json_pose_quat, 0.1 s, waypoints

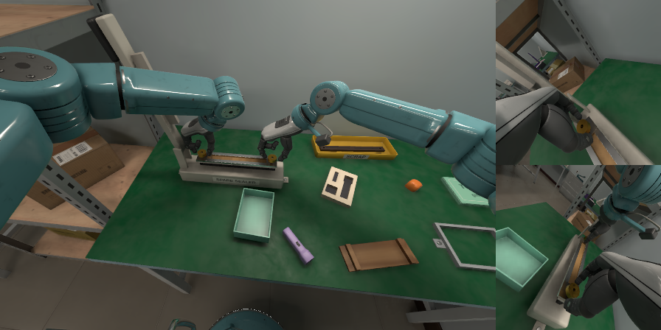R 550 -50 110, 0 -1 -100, 21 98 -1, 19, tips 15 23 124, 15 71 125, 7 44 72. L 562 167 111, 1 -1 -100, -20 -98 0, 19, tips 15 -23 124, 15 -71 125, 6 -43 73. Base. Camera 157 4 513, 66 3 -75, 5 -100 0
{"right": {"position": [0.550, -0.050, 0.110], "rotation": [0.001, 0.107, 0.994, -0.004], "gripper": 0.019, "thumb": [0.015, 0.023, 0.124], "index": [0.015, 0.071, 0.125], "middle": [0.007, 0.044, 0.072]}, "left": {"position": [0.562, 0.167, 0.111], "rotation": [0.002, 0.995, -0.099, 0.003], "gripper": 0.019, "thumb": [0.015, -0.023, 0.124], "index": [0.015, -0.071, 0.125], "middle": [0.006, -0.043, 0.073]}, "base": [0.000, 0.000, 0.000]}

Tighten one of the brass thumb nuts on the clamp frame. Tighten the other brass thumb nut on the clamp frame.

{"right": {"position": [0.549, -0.050, 0.110], "rotation": [0.001, -0.198, 0.980, -0.005], "index": [0.015, 0.070, 0.125], "middle": [0.007, 0.044, 0.074]}, "left": {"position": [0.562, 0.166, 0.110], "rotation": [0.000, 0.980, 0.198, 0.002], "gripper": 0.018, "index": [0.015, -0.070, 0.125], "middle": [0.006, -0.043, 0.074]}, "base": [0.000, 0.000, -0.001]}
